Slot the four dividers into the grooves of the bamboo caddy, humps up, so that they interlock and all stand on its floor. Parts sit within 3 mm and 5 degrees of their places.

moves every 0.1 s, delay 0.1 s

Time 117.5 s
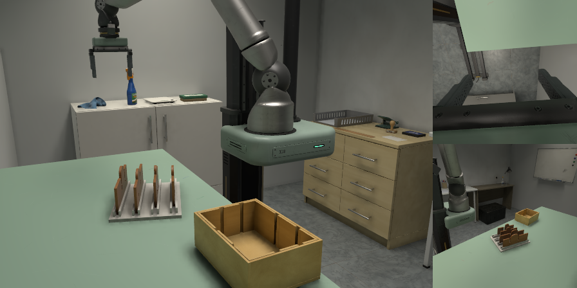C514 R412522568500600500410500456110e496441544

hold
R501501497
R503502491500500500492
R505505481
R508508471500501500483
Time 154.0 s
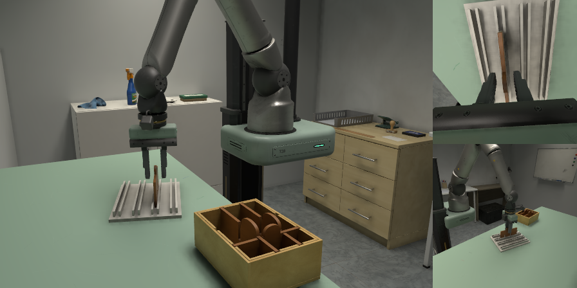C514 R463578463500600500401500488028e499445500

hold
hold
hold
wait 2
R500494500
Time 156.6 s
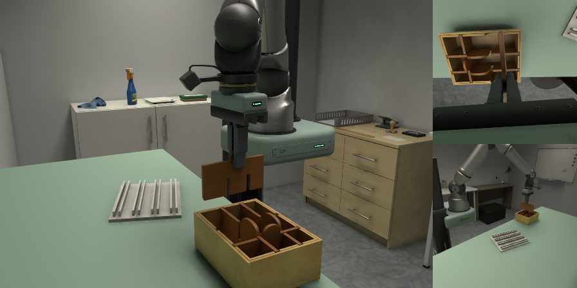C514 R512552402500600500452500588005e530446478

R512507485
R507507492499500500500
R503506496
R501504499
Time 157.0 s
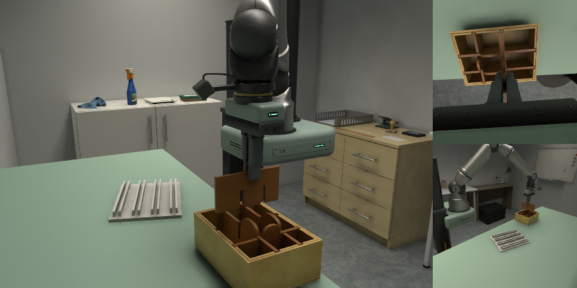C514 R517555396500600500454500589005e532450472

R500502499
R500501500
hold
hold
R500500500
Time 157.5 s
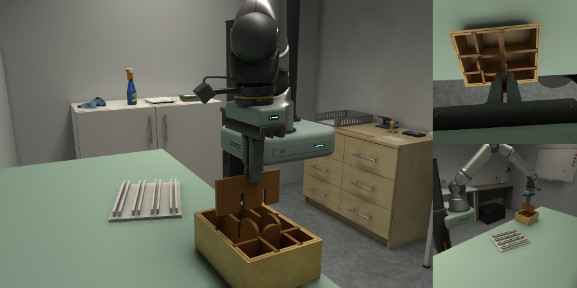C514 R517556395500600500454500589005e532451472

R500501500
R500505500
R499509500
R499511500
R500510500e495504497
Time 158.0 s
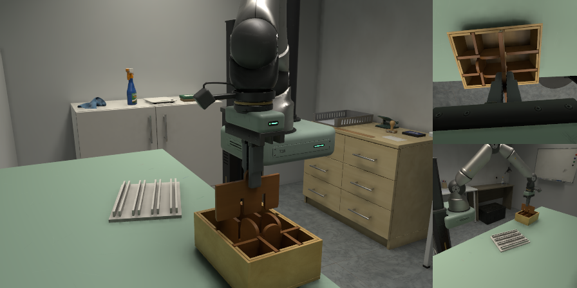C514 R517559395500600500454500589005e532451471

R500508500
R499507500
R501506500
R500507500
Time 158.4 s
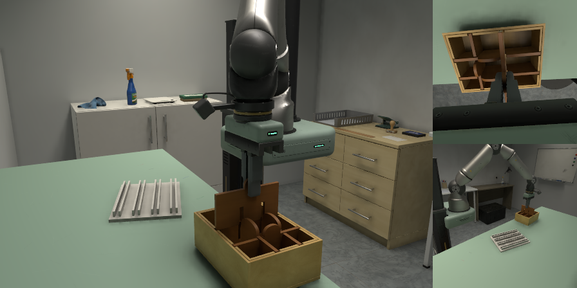C514 R517563395500600500454500589005e530453469

R500508500
R500509500
R500510500
R500510500
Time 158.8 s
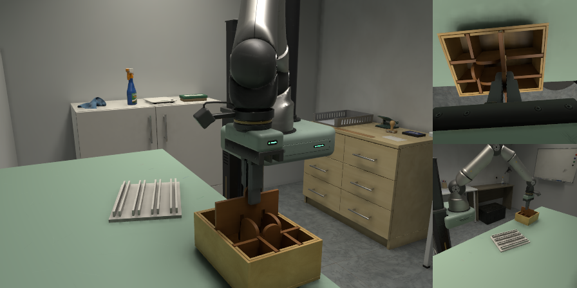C514 R517566395500600500454500589005e530454468

R500510500
R500510500
R500511500
R500511500
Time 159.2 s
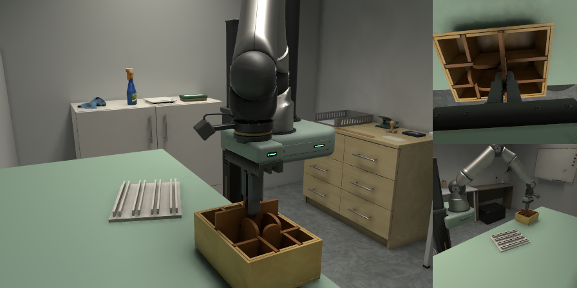C514 R517571395500600500454500589005e530456466

R500510500
R500510500
R500509500
R500508500
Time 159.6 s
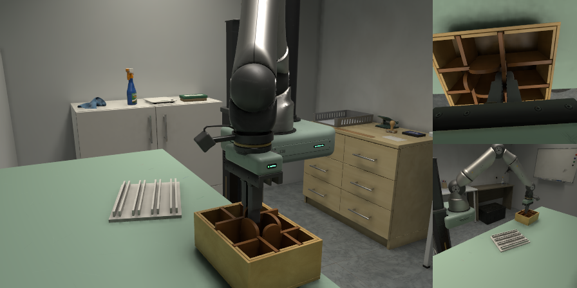C514 R517576395500600500454500589005e529459464

R500506500
R500504500
R500502500
hold
hold
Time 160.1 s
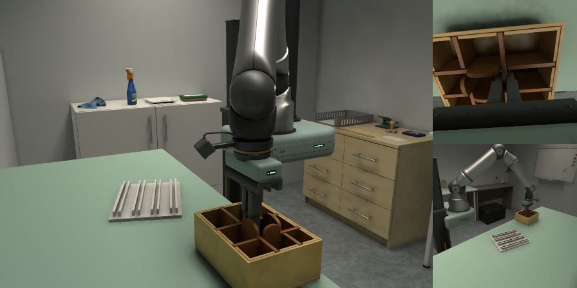C514 R517578395500600500454500589005e529460463

R500502500500500500523
hold
hold
hold
R500496501
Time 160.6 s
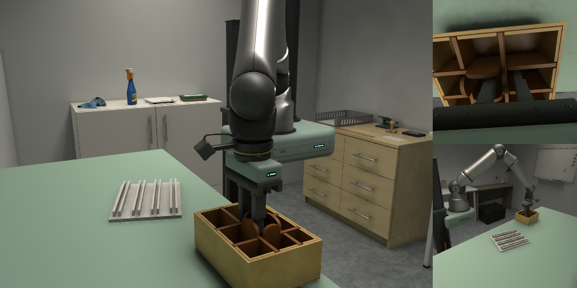C514 R517578395500600500454500589028e529460462

R500492500
R500484500
R500475500
R500467501
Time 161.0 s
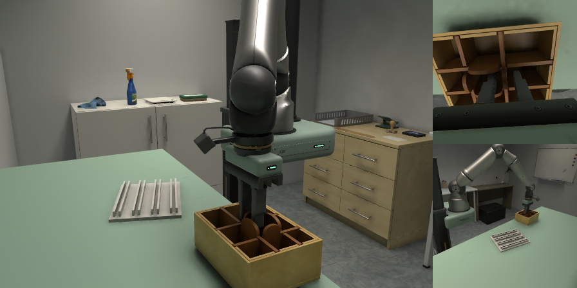C514 R517575395500600500454500589028e530458464

R501460503
R502457508
R503458515
R504465520
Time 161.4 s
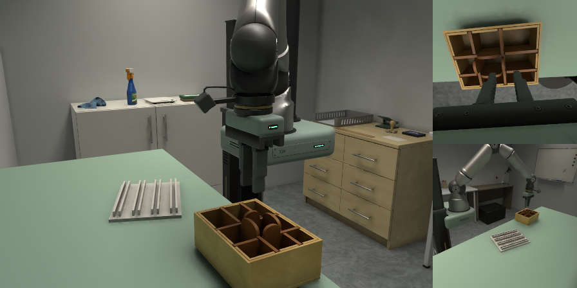C514 R518557397500600500454500589028e532450472

R504472522
R504480518
R503488512
R501494506
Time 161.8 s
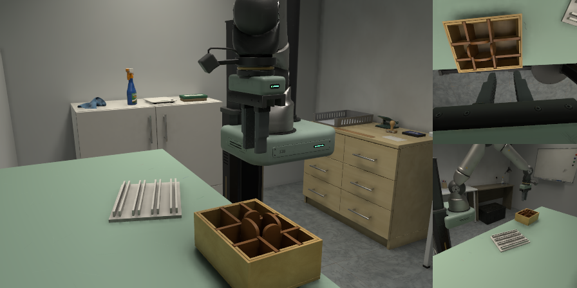C514 R519544406500600500454500589028e534442484

R500498502
hold
hold
R500500500
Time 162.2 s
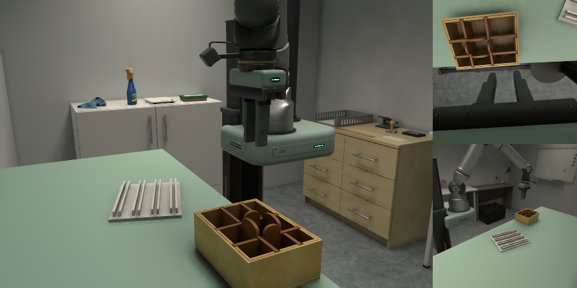C514 R519543408500600500454500589028e534440486

hold
hold
hold
hold
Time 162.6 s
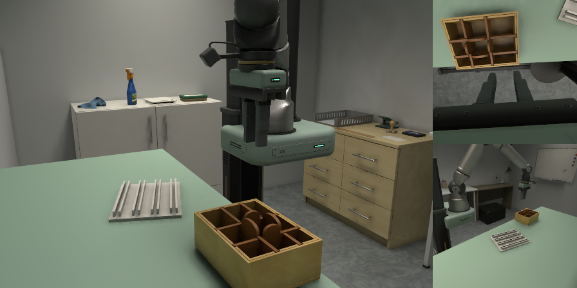C514 R519543408500600500454500589028e534440486

hold
hold
hold
hold
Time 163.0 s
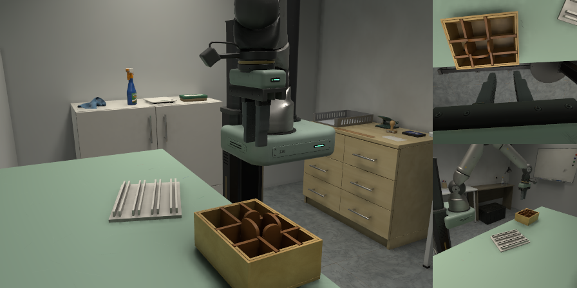C514 R519543408500600500454500589028e534440486

done
